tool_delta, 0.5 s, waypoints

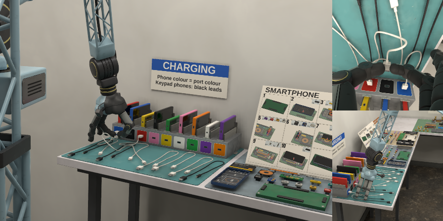R -164 450 1699, 17 96 20, -90 7 42, 8, tips 0 -17 159, 30 98 175, 0 14 161, -30 95 176. Camera 495, 1 20 98, 100 -5 0

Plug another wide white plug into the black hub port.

R486500503499498499492t500521486i500497501m500468477r500501500
